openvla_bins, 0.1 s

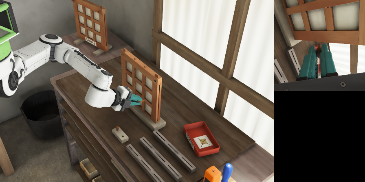R 2 40 1377, 70 9 71, 43 -85 -31, 11. Base. Camera 1980, 0 -77 -64

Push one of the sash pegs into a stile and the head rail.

131 122 125 136 137 118 0 128 128 128
